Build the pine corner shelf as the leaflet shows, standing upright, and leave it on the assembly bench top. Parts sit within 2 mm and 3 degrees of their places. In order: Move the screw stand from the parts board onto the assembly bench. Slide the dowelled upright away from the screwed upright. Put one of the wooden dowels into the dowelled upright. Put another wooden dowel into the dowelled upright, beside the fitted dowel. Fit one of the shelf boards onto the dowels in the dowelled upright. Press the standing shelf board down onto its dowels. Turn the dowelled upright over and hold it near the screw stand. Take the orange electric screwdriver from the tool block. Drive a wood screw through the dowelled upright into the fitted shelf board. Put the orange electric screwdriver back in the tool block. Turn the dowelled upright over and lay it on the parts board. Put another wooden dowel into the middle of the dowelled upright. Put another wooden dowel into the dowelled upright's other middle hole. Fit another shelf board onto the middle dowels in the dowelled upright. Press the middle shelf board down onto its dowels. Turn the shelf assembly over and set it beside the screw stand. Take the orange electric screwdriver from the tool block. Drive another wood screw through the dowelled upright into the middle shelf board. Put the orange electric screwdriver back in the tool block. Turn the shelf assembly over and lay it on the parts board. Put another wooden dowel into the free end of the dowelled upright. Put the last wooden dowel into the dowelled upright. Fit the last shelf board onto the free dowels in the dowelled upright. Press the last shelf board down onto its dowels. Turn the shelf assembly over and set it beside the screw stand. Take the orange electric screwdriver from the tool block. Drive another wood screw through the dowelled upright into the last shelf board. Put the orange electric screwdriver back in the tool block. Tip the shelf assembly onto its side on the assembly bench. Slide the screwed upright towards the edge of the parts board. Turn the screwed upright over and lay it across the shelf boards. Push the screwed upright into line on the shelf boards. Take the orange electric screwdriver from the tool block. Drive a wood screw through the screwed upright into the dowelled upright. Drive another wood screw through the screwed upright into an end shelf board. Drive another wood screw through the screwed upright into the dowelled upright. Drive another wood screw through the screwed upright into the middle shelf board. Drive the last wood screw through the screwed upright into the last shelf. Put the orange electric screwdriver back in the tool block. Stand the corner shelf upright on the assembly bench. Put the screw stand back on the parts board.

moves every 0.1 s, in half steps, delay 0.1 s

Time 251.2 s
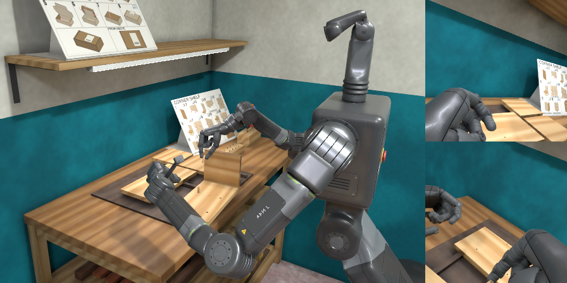C520 R497629564476593472403480517000t515536624i516555626m506544567r490542559l478541554e595630600 L470637539542550576572533439012t517472607i518434608m506457574r490460566l479461560e515638429

R523516475513476495500 L513474458482514527500
R523516475513476494500 L513474458483514529500
R526518476513476494500 L515476459483516529500e482462460
R526518476511478496500 L517476458482516527500
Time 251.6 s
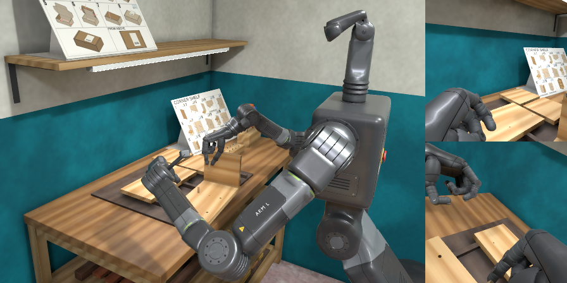C520 R502633559484596477401483498000t515536624i516555626m506544567r490542559l478541554e596629602 L472632529537567564557538428012t517472607i518434608m506457574r490460566l479461560e511631421

R524520477511478496500 L520476459482514527500
R522522478513478495500 L522478459483514529500
R522522478513476494500 L522480461484514529500
R522524478513476494500 L522478461484514529500
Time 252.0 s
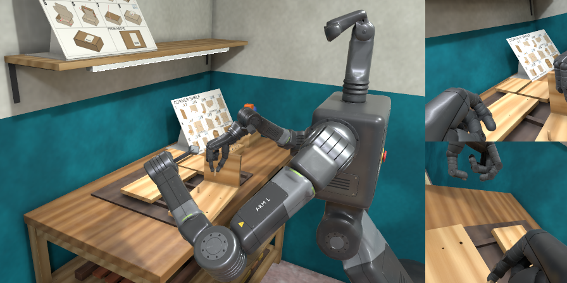C520 R507638555490598484403487481000t515536624i516555626m506544567r490542559l478541554e596629602 L475629520528581551541538417012t517472607i518434608m506457574r490460566l479461560e509624412

R521526480513476495500 L524482460482514527500
R519528483513476495500 L526486457482514527500
R516528486511478496500 L526494459482514527500
R513530487511480496500 L527502461483514529500
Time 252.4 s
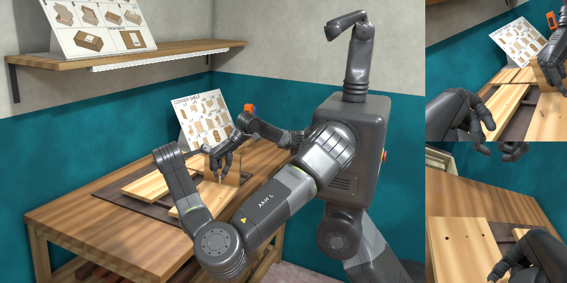C520 R511644551496600493407494463000t515536624i516555626m506544567r490542559l478541554e596628603 L479626511514591538525534410012t517472607i518434608m506457574r490460566l479461560e508617405

R508528491511482496500 L524514471484514527500
R504526494509484495500 L518524479484512522500
R504524499505490496500 L510530492491510516500
R502524499502494499500 L504532499495506510500
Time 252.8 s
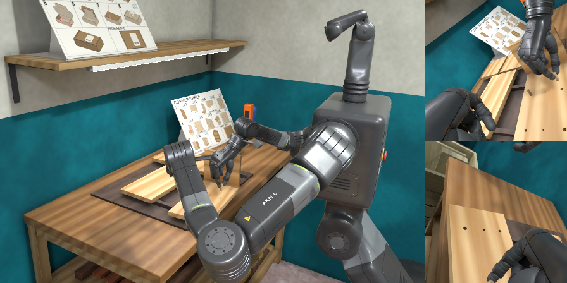C520 R513650549500600500413500451000t515536624i516555626m506544567r490542559l478541554e595628602 L483630505500596527511527404012t517472607i518434608m506457574r490460566l479461560e510613400

R503516501t502505498i500496498 L503520501
L503506501498500501500
hold
hold
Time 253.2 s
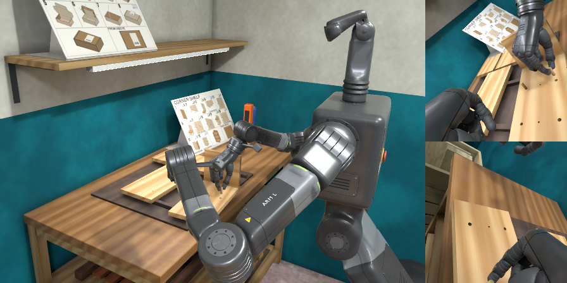C520 R513653549500600500413500450000t516537624i516555625m506544567r490542559l478541554e596629602 L483634505498597526509526404012t517472607i518434608m506457574r490460566l479461560e510614399

R500480500
R500466500
hold
R503498501
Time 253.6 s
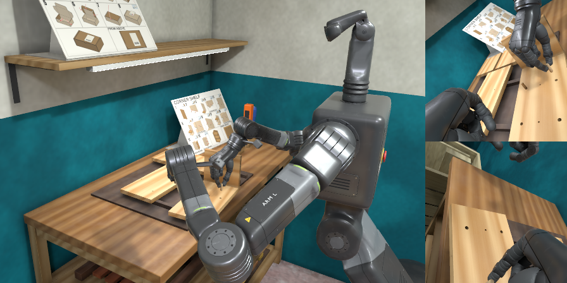C520 R513649549500600500413500450000t516537623i516555625m507544567r490542559l478541554e594628602 L483634505498597526509526404012t517472607i518434608m506457574r490460566l479461560e510614399

R503518501
R501528502
R500520500
R502506499t500504499
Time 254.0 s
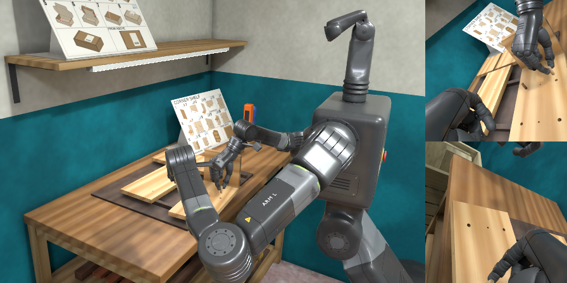C520 R513653549500600500413500450000t516537623i516555625m506544567r490542559l478541554e595629602 L483634505498597526509526404012t517472607i518434608m506457574r490460566l479461560e510614399

hold
hold
R503508501501500504500
R503516501501500510500
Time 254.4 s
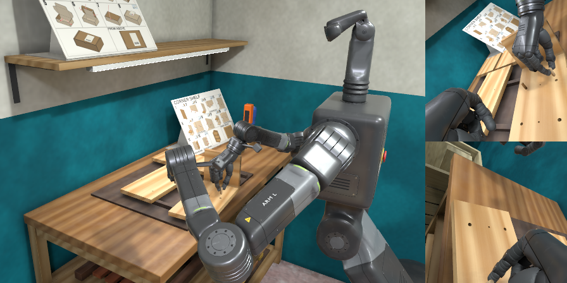C520 R513653549500600500413500450000t516536624i516555625m507544567r490542559l478541554e596629602 L483634505498597526509526404012t517472607i518434608m506457574r490460566l479461560e510614399

R504520501501500510500
R503518501501500508500
R503518501
R501516502
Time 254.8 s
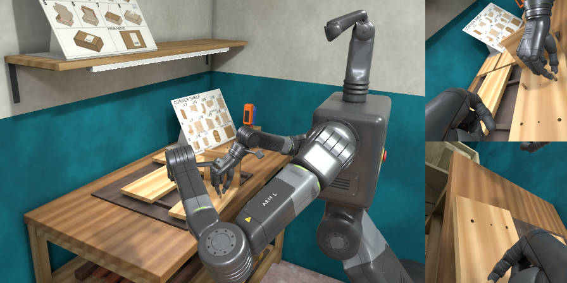C520 R513658549494600501414495450000t516536624i516555625m507544567r490542559l478541554e599631601 L483634505498597526509526404012t517472607i518434608m506457574r490460566l479461560e510614399

R501510502
Rt500506499i501494499
Rt500507498i501493498m500500499l501500499
Rt500508497i502492497m500501498r500501498l500500498
Rt500508497i502491497
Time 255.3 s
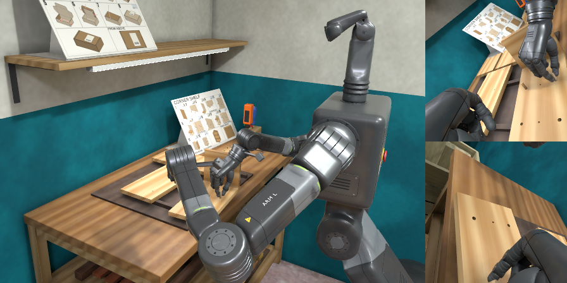C520 R513660549493600501414495450000t515537624i516555626m507544566r490542559l478541553e600632601 L483634505498597526509526404012t517472607i518434608m506457574r490460566l479461560e510614399

Rt500503499i501500500m500499502r500500499
Rt500489503i500514503m499496520r500495511l502497504
Rt499466503i499538501m498517548r499503542l504495525
Rt499457500i503543499m498551555r496539563l500514550
Rt500465497i504534496m498562538r497569550l492550550
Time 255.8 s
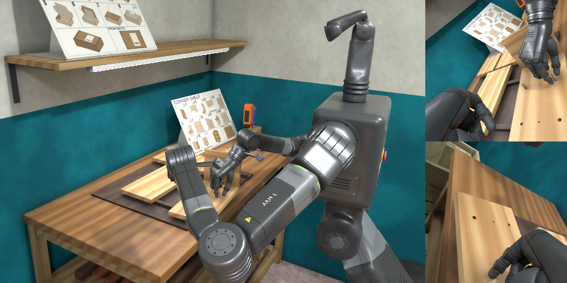C520 R513660549494600501414495450015t515526626i517570628m506541587r489536572l480537559e601632601 L483634505498597526509526404012t517472607i518434608m506457574r490460566l479461560e510614399

Rt501480496i504517496r499562523l490567525
Rt501490498i502508498m500519501r499533501l494548502
Rm500508500r500510498l499521494
Rl501506497
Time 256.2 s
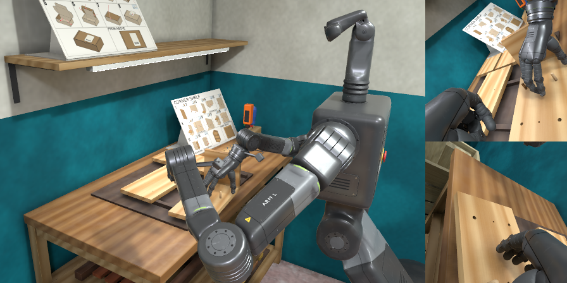C520 R513660549494600501414495450096t515490623i521605624m504602625r488604623l472596606e601632601 L483634505498597526509526404012t517472607i518434608m506457574r490460566l479461560e510614399

hold
Rt500501501i500498501m500499500r500498500l500503499
R503476501t500507501i500493501m500493499r500492500l500498502
R503448501501502502500t500512501i500489501m500488499r500488500l500493504
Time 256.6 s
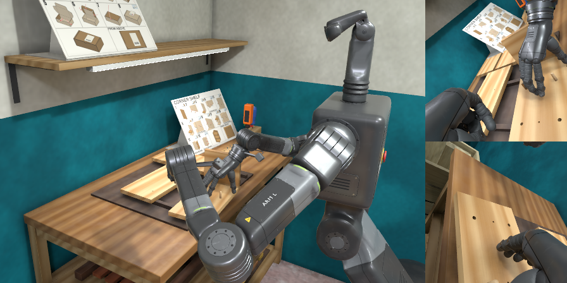C520 R513660549493600501414495450096t515488623i521606624m504606626r487606621l472602603e601632601 L483634505498597526509526404012t517472607i518434608m506457574r490460566l479461560e510614399

R502418506498510511500t500514501i500488500m500489500r500488500
R503404509496518518500i500488500m500487500r500488500l500492504
R506394523494524525500i500488500m500487500r500488500l500489503
R508398535495524527500i500487500m500488500r500488500l500489502
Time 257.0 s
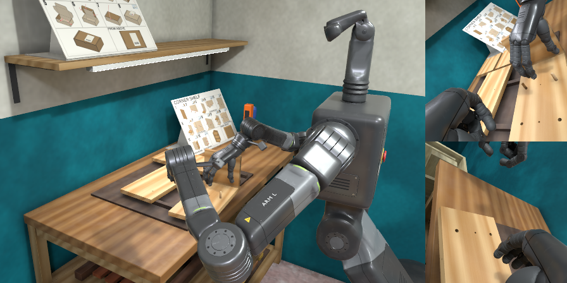C520 R513645550486599500411488456075t515502626i521591625m504592625r487591622l472595607e599629603 L483634505498597526509526404012t517472607i518434608m506457574r490460566l479461560e510614399

R506404555495526527500t500501498i500488500m500488500r500488500l500489501
R505418570495524527500t500507499i500488500m500488500r500488500l500489500
R503436590493524528500t500511500i500495500m500495500r500495500l500491500
R505458600495526527500t500512500i500496500m500495500r500496500l500496500
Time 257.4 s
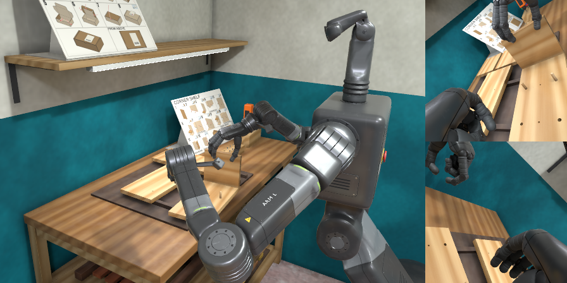C520 R513625561467594501409468473055t515506624i521576625m504576625r487576622l472580609e606625608 L483634505498597526509526404012t517472607i518434608m506457574r490460566l479461560e510614399

R503484609495526527500t500512500i500498500r500498500l500498500
R503506609495524527500t500509499i500494499m500496499
R503528607495526527500t499500500i500499500m500499500
R503544601495526527500t500502500
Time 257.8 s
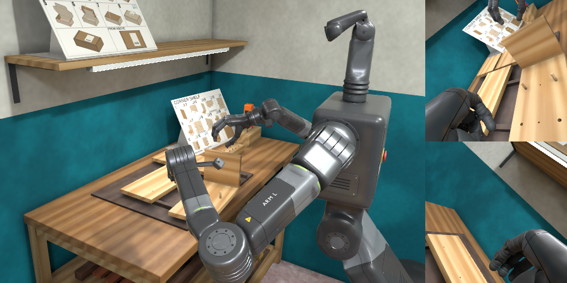C520 R513620583449586504414450491036t515520624i521571625m504572625r487572622l472575609e624623611 L483634505498597526509526404012t517472607i518434608m506457574r490460566l479461560e510614399

R503560594495526527500t501518496i500492498m500496499
R502572586495526527500t500501500i500501500m500500501
R501584578495526527500t500498501
R500590568495526527500t499492502m500502501
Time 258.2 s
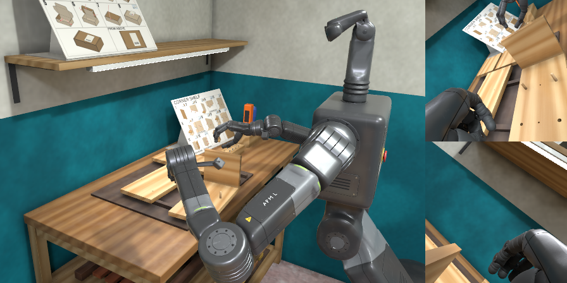C520 R513631603435575511426434509022t516530622i521566624m504569625r487572622l472574609e637631602 L483634505498597526509526404012t517472607i518434608m506457574r490460566l479461560e510614399

R502592554496524527500
R502590544496524525500
R500580532496520520500
R498562520497516516500
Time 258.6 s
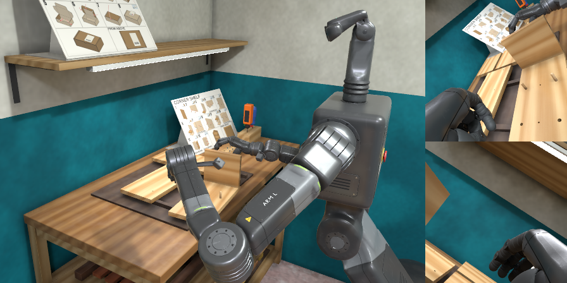C520 R513650616424562521442422524033t515522625i521571625m504571626r487572622l472574609e638647582 L483634505498597525509526404012t517472607i518434608m506457574r490460566l479461560e510614399

R499536511499510509500
R499516504
hold
R500498500
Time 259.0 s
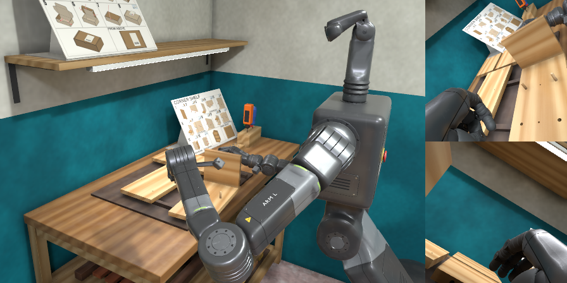C520 R513659619422557526450418529033t515522625i521571625m504571626r487572622l472574609e635652572 L483634505498597526509526404012t517472607i518434608m506457574r490460566l479461560e510614399

hold
R494508502
R486520507498500501500
R479524512
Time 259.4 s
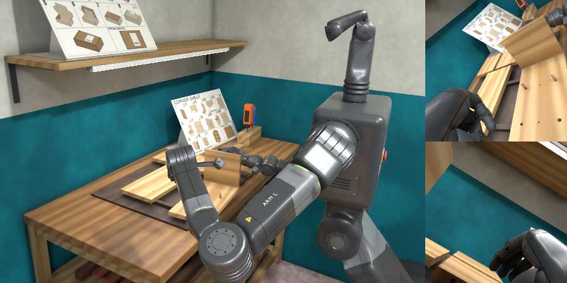C520 R512660619422557526450418529033t515522625i521571625m504571626r487572622l472574609e634652572 L483634505498597526509526404012t517472607i518434608m506457574r490460566l479461560e510614399

R475522515
R472516516
R470508519
R470502519
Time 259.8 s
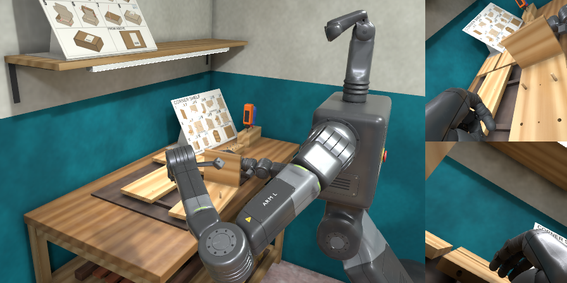C520 R506664623422557525451418529033t515522625i521571625m504571626r487572622l472574609e628652574 L483634505498597526509526404012t517472607i518434608m506457574r490460566l479461560e510614399

R474500515
R484500510
hold
hold
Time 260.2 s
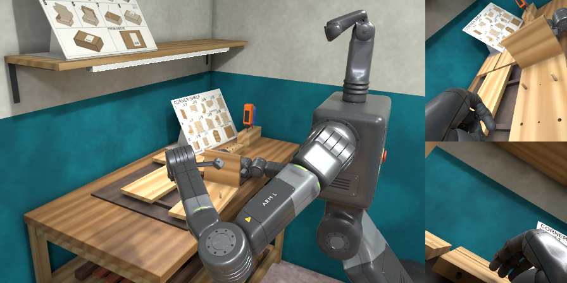C520 R502665625422557525450418529034t515522625i521571625m504571626r487572622l472574609e623652577 L483634505498597525509526404012t517472607i518434608m506457574r490460566l479461560e510614399

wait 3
R500500500
hold
Rt501501500
hold
hold
Rt500501500i500496500m500495500r500496500l500496500
Rr500495500
Ri500496500m500494500r500495500l500495500
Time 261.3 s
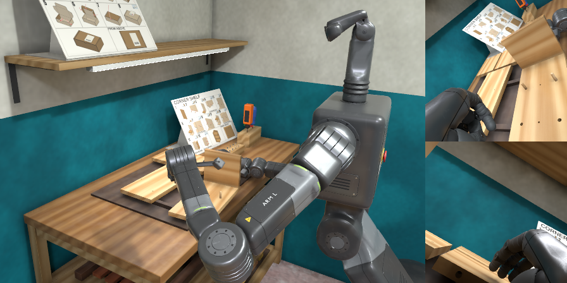C520 R502665625422557525450418529031t515523625i521569625m504569626r487570622l472572609e623652577 L483634505498597526509526404012t517472607i518434608m506457574r490460566l479461560e510614399

Ri500496500m500494500r500495500l500495500
Ri500496500m500494500r500495500l500495500
Ri500496500m500494500r500495500l500494500
Ri500496500m500499500r500495500l500494500
